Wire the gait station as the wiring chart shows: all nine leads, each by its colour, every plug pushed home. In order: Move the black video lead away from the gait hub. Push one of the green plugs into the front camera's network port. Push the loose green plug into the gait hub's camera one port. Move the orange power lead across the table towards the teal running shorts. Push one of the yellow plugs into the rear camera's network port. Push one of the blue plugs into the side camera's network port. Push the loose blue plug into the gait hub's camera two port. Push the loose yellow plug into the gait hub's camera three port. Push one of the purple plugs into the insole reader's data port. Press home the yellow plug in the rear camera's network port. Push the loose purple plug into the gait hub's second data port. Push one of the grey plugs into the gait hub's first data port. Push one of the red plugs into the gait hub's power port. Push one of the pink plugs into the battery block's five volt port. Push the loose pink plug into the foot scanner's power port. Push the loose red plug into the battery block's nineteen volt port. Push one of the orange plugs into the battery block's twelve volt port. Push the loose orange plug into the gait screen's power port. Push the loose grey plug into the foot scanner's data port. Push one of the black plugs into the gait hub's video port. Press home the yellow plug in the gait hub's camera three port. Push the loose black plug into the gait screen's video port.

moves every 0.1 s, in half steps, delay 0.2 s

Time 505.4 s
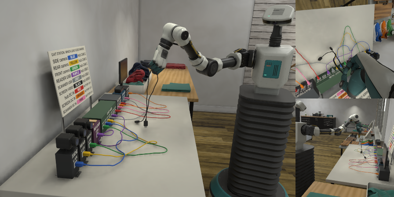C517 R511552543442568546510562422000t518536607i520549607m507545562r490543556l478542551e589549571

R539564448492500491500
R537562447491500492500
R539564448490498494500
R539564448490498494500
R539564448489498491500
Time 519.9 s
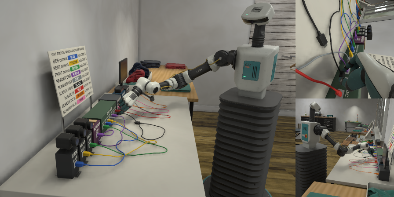C517 R465616572434574508489500401006t515532624i517561626m507545563r490543556l478541551e561582642

Rt502515496i501484494
Rl500500501
hold
R502494501499496502500
R501494503499492502500
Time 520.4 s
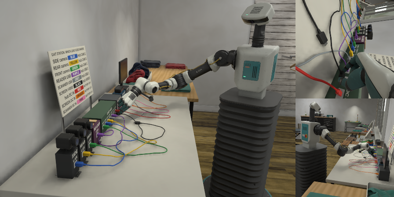C517 R464616572434574508489500401007t517531625i516561626m507545563r490544555l478542550e561582641

R498494503
R499494502
R502494501500498500500
hold
R502496501
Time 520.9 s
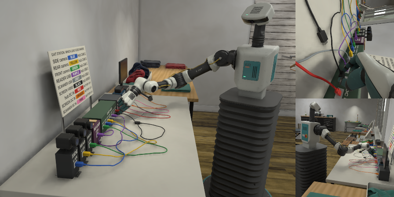C517 R464616572433574505492500400007t517530625i516561626m507545563r490544555l478542551e560581642

hold
hold
R500496500
R497496501t500516495
R495496501
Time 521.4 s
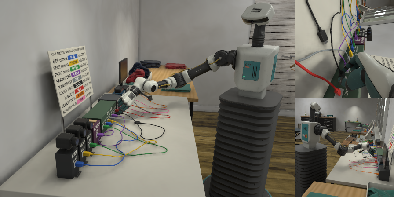C517 R463616572433574504493500400007t517530625i516561626m507545563r490544555l478542551e560580642

R492496502
R495496501
Rt500518494i502483494
Rt500521493i503480493
Rt501524491i504477491
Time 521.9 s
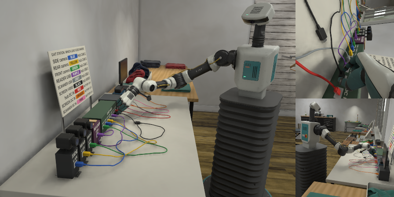C517 R462616573433574504493500400007t517531624i516561626m507545563r490544555l478542551e559581640

Rt501530487i505471486
R499496502t503537482i504464480
R500496500500496500500t503539480i500462477
R493496501t505538481i505462478
R489496503499496502500
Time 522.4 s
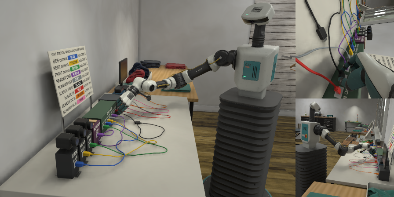C517 R462616573433574504493500400006t516532624i517561626m507545563r490544555l478542551e559581640

R485496505499496502500
R483496506499496502500
R483498506502496501500
R480498507
R481500510501494503500
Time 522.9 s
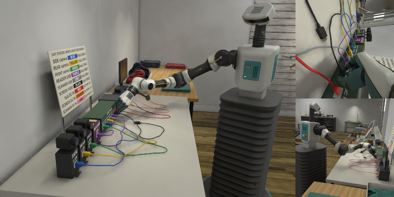C517 R461616573433575501497499400005t520533624i516561626m507545563r490544555l478542551e558580639

R482500511501492503500
R483500509501494503500
R484500507
Rt498532484i508457477
hold
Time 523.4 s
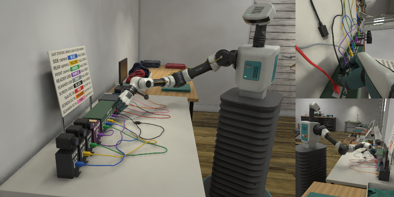C517 R460616573434575498503500400003t522537622i515565626m507545563r490544555l478542551e557579639

R488498505501504503500
R496498502501512503500
R503496499501520503500
R503496499499516502500
R502496501499508502500
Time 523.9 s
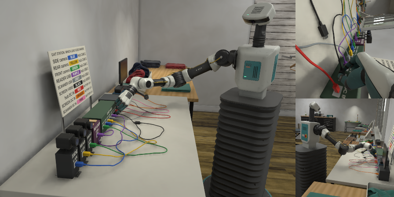C517 R460616574433575500500500400002t522539622i515567626m507545563r490544555l478542551e558579640

hold
hold
R501496510502500501500
R500496516502498501500t501531483
R500496516
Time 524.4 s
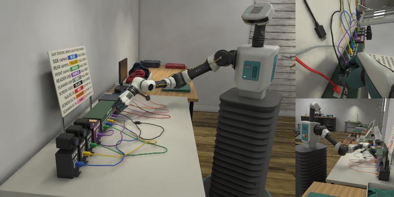C517 R460616573433574504494499400003t520538622i515566626m507545563r490544555l478542551e559581640

hold
R496496511500500500500
R491496511500498500500
R489498512502498501500
R486498513503498502500t503529485i509454477
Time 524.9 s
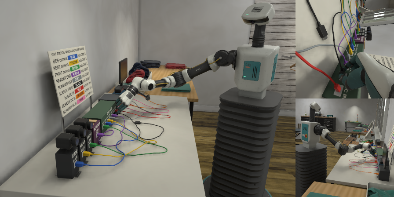C517 R460616574433575502496499400002t520540622i515568627m507545563r490544555l478542551e558578642

R486500513
R485500514502500501500
R487500515502496501500t500525486i510452476
R487498515501494503500
R488498514501496503500t498525486
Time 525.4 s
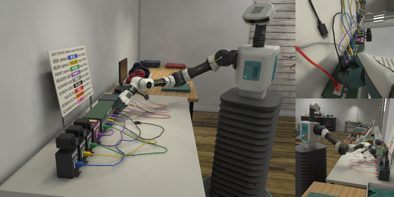C517 R459616575434575499500499400000t523543621i514570627m507545563r490544555l478542551e557578641

hold
hold
R495498504503514502500
R502496497503522502500
R502498497501518503500
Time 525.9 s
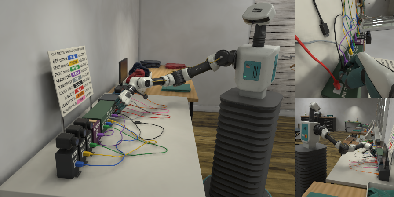C517 R459616575433575496504499400000t523544620i514571627m507545563r490544555l478542551e557577641

R500496500499510502500
R499496502
Ri510451477
R498496503
R498498512502500501500
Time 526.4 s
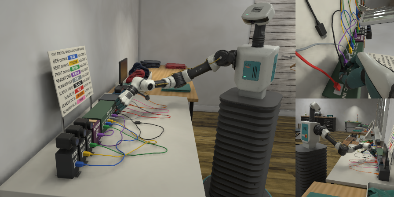C517 R459616575433574504494499400000t522543621i514571627m507545563r490544555l478542551e559580640

R499498518502498501500
R499498518
R498498515
R494498515500500500500
R491498516
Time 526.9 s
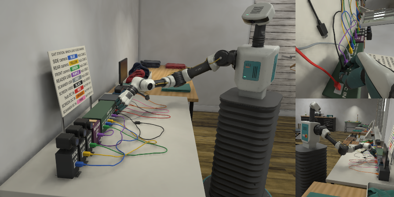C517 R460616575433574502496499400000t521544620i514572627m507545563r490544555l478542551e558578642

R490498517502498501500
R487500518
R486500517503500502500
R486500517503500502500t498521488i510448476
R485500519503496502500
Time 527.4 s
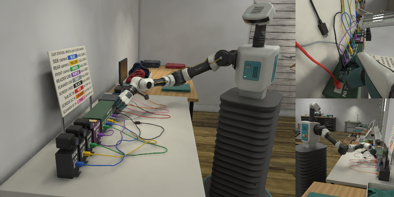C517 R459616576433574500498498400000t521546619i514574627m507545563r490544555l478542551e558577642

R486500520502494501500
hold
hold
hold
R495498504503514502500
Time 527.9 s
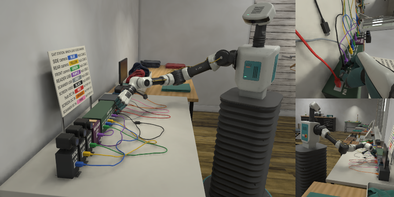C517 R458616577433575496504498400000t522550618i514576627m507545563r490544555l478542551e557576642

R500496496503524502500
R500496496
R498498499502510501500
Rt499522487i510448477
R495496504
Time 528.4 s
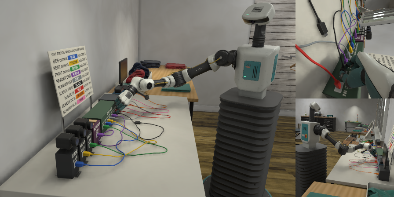C517 R459616576433575502495499400000t522547619i514574626m507545563r490544555l478542551e558579641

R495496504
R502496501i510450478
R507496499
R507494499t500524485
R507494499
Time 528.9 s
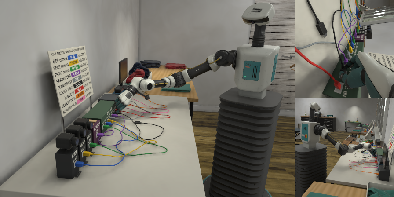C517 R459616575433575504494499400000t521546620i514573626m507545563r490544555l478542551e558579641

Rt500523487i509453481
Rt500524485i509453480
Rt501520489i507462487
Rt500507497i502487498
Rt500499500i500502500
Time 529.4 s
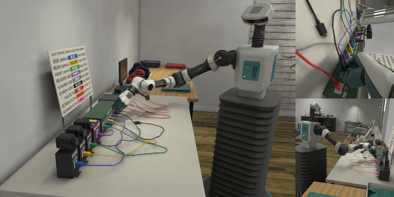C517 R459616575433574504493499400000t521544620i514572627m507545563r490544555l478542551e559579642

Rt500498500i500504500
Rt500497500i500505499
hold
R504494498
R507498488500496500500t498491502i501496500m500499504r500498504l501498502
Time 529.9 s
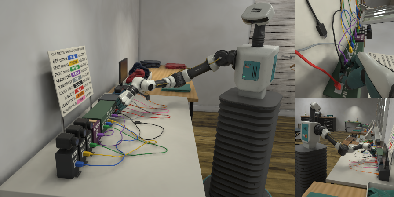C517 R460616575433574505493499400005t521541621i514577626m507545563r490544555l478542551e559579642

R511502481500494500500t496489503i501493500m500499506r500499503l500499502
R511500485t496488503i501493500r500498507l501498505
Rm499500505
Rt499497501m500500502l501499504
R503498499m500500502
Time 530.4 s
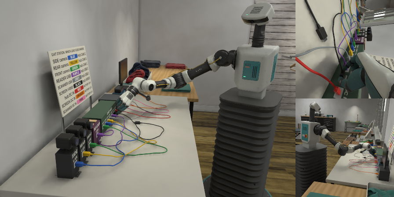C517 R461616572433574503495499400013t517528624i515569626m507544569r490541562l478540555e559581640

Rt498504500i500493499m500500505r500499503l500499503
Ri500494500
Rt499504500i501494500
Rt500504500i500501500
Rt501513496i502486495m500500499r500500499
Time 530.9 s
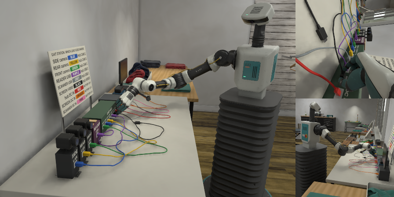C517 R461617572433574503495499400009t515530624i515564626m507543574r490540565l478539559e559581640

Rt503527489i505472488m500500497r500500497l501501498
Rt505537481i508462480
R503494502502498501500m500500497r500500497l501501497
R503494506t504536482m500500497r500500497
R504496509500496500500m500500497l500500498
R504496509i508463480m500500497r500500497l500500498
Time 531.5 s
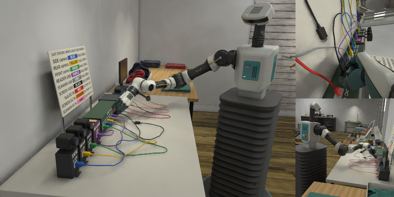C517 R461617573433574503496500400005t516533624i515563625m507544571r490540562l479540557e559580640

hold
R497496505m500500497r500501497l500501498
R494496506500498500500
R490496506502496501500m500500497l500501498
R487496506502496501500m500500497r499501498l500501498
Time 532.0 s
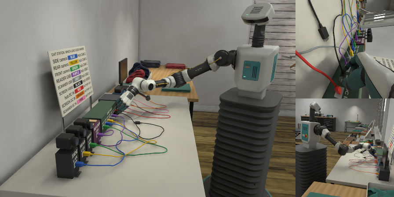C517 R461617573433575501498499400005t515533624i515563625m507544567r491541558l479540554e559579641

R486496508
R486496508501498503500
R488496509501494503500m500501499r500502499
R487496511501492503500
hold
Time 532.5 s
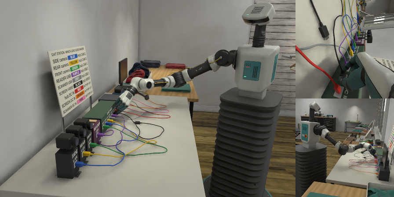C517 R460617574433575498502500400005t517534624i516563625m507544564r490542556l478542551e558578640

hold
hold
R499496502
R508496498
R508496498
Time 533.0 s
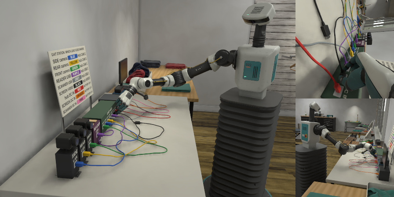C517 R460617574434575496506500400004t518535623i515564625m507545563r490543556l478542551e557578641

R507496499500500500500
hold
hold
R504496498t503527488i506470487
Rt501510497i502489497
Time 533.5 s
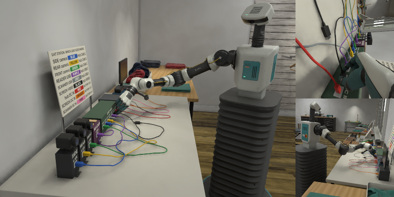C517 R460617574433574497505500400005t516534623i515563625m507545563r490543556l478542551e558578642

R504494498t500499500i500501500
R504492498t500498500i500504500
R504490498t500498499i500504500
R508486498
R519474499i500499500
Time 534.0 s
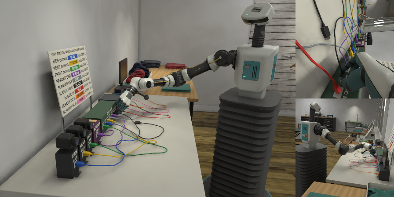C517 R460616573433574497505500400011t517530624i515566625m507545563r490543556l478542551e558578641

R532460497501502498500i500499500
R539452481505502496500t500499500m500500501
R538452457506500494500t499497501m500499505r500499502l500500503
R519466430502502497500m500500506r500498506l501498505
R497486408496506502500i500501500m500499504r500498504l500499503
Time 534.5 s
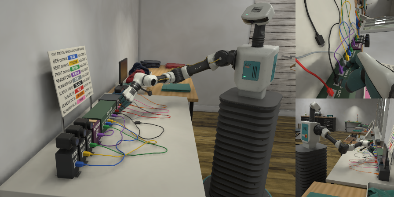C517 R467609570434576499504502400011t516529623i515566625m507545564r490543556l478542551e557573646

R481500397494510506500m500498504r500498506l501498505
R473504395495512504500m499498504r500499505
R467516417498512503500
R463532449501512503500l500500502
R470540480503508502500m500501502r500500501
